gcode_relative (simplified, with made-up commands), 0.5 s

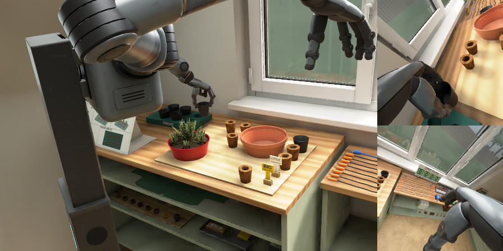R 383 -449 1324, 0 0 -100, 100 0 0, 96, tips 17 -13 122, 29 106 123, 6 107 125, -18 107 121. L 549 490 922, -1 -2 -100, -96 28 0, 49, tips 17 -11 123, 26 -77 125, 6 -76 124, -14 -42 56. Base. Camera -189 -998 1520, 37 84 -39, 89 -44 -10

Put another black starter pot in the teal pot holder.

T2 G91 G1 X10.6 Y83.8 Z-14.9 A0.2 B-0.5 C4.3 S34.3
